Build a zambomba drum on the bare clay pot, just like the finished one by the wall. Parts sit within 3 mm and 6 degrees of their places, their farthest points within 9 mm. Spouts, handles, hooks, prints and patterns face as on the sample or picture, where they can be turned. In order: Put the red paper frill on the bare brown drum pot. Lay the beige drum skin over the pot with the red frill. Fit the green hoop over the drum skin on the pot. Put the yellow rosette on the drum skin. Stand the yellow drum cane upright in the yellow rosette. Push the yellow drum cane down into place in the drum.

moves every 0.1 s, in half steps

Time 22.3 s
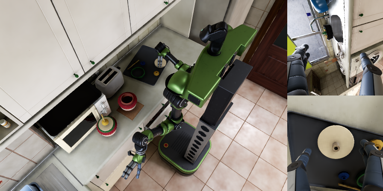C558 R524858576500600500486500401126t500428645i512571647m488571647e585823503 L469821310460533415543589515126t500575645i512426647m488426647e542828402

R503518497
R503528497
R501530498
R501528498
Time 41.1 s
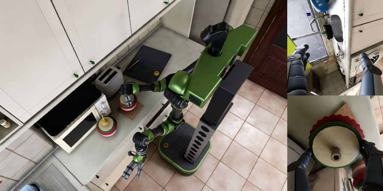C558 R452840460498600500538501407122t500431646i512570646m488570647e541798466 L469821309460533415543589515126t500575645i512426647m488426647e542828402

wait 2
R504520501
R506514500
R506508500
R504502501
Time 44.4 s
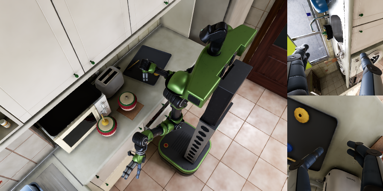C558 R491842517499600499498499400061t500460645i512539646m488539646e570820489 L469821309460533415543589515126t500575645i512426647m488426647e542828402

R586538601502526499500
R586536603502526499500
R585536599502526499500
R576538587502522499500
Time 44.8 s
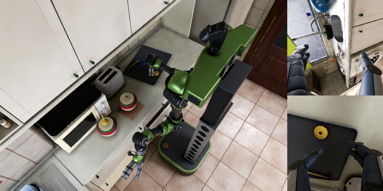C558 R506849535499600499482499402062t500460645i512539646m488539646e580823493 L469821309460533415543589515126t500575645i512426647m488426647e542828402

R563542570502518499500
R541542545502512499500
R522540521
R508528506
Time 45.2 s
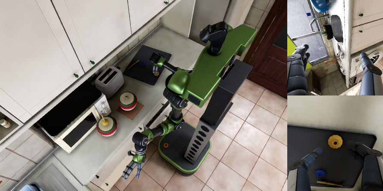C558 R514855544500600500474500403062t500460645i512539646m488539646e585825493 L469821310460533415543589515126t500575645i512426647m488426647e542828402

hold
R502504499500500500500
hold
hold
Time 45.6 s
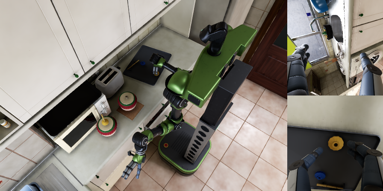C558 R514858545500600500473500404062t500460645i512539646m488539646e586825493 L469821309460533415543589515126t500575645i512426647m488426647e542828402

R502510499
R501520498
R501530498
R501532498
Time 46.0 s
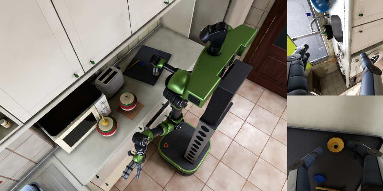C558 R514862544500600500473500404062t500460645i512539646m488539646e586825493 L469821309460533415543589515126t500575645i512426647m488426647e542828402

R501530498
R502524499
R502516499
hold
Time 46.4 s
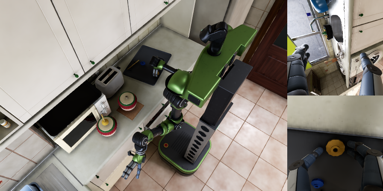C558 R514866544500600500473500404062t500460645i512539646m488539646e587825493 L469821309460533415543589515126t500575645i512426647m488426647e542828402

R502502499
hold
R502500499t500505500i500495500m500495500
hold
Rt500505500i500495500m500495500
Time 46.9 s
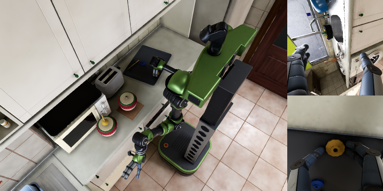C558 R514866544500600500473500404056t500463645i512536646m488536646e587825493 L469821309460533415543589515126t500575645i512426647m488426647e542828402

Rt500505500i500495500m500495500
Rt500505500i500495500m500495500
Rt500501500i500499500m500499500
Rt500505499i500496499m500496499
Rt500510498i500493499m500492499
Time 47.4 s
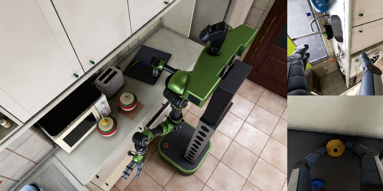C558 R514866544500600500473500404046t500468645i512531646m488532646e587825493 L469821309460533415543589515126t500575645i512426647m488426647e542828402

Rt500513497i500490498m500490498
Rm500490498
Ri500491498m500490498
Rt500509498i500492499m500492499
Rt500506499i500495499m500494499
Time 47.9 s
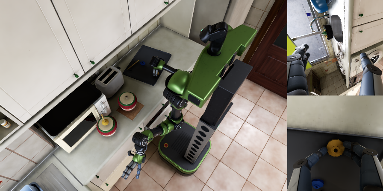C558 R514866544500600500473500404039t500472644i512528646m488528646e587825493 L469821309460533415543589515126t500575645i512426647m488426647e542828402

Rt500504500i500497500m500496500
Rt500502500i500498500m500498500
Rt500501500i500499500m500499500
R502492499t500501500i500500501m500501500
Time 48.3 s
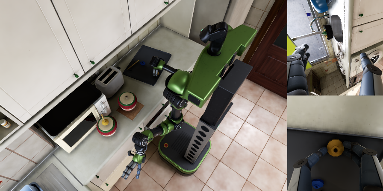C558 R514866544500600500473500404039t500472645i512528646m488528646e587825493 L469821309460533415543589515126t500575645i512426647m488426647e542828402

R502478499t500499500
R496460495500498500500
R487442483500496500500t500501500i500499499m500499500
R469436463500490500500t500501500
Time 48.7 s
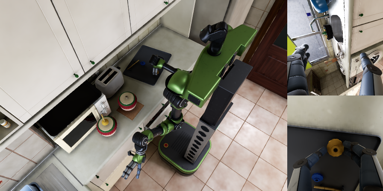C558 R513859543500600500475500403040t500471645i512528647m488529646e586825493 L469821310460533415543589515126t500575645i512426647m488426647e542828402

R448440440500486500500
R433450421500480500500
R423454409500478500500
R420456406500478500500
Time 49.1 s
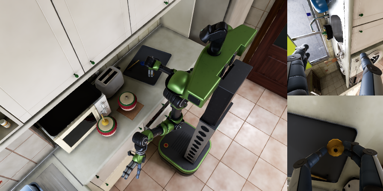C558 R501850529500600501486501401040t500471645i512528646m488529646e579823492 L469821309460533415543589515126t500575645i512426647m488426647e542828402

R420456406498478501500
R422458405498478501500
R424458405498476501500
R428456404500476500500
